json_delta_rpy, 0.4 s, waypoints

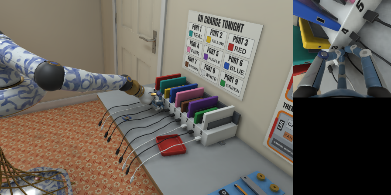R 723 -191 814, 79 0 -61, -61 -2 -79, 4, tips 0 -1 142, 14 8 146, -11 6 146. Base. Camera 201 -1005 1367, 42 77 -47, 89 -46 4

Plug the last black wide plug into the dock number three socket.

{"arm": {"position": {"x": 9.4, "y": -0.3, "z": -1.4}, "rotation": {"roll": 0.2, "pitch": -0.3, "yaw": 0.1}, "grip": 0.09, "thumb": {"thumb_x": 0.0, "thumb_y": 11.3, "thumb_z": -7.2}, "index": {"index_x": -26.0, "index_y": -15.0, "index_z": -18.0}, "middle": {"middle_x": 27.0, "middle_y": -14.0, "middle_z": -19.0}}, "base": {"forward": 0.2, "left": 0.0, "turn_left": 0.0}}
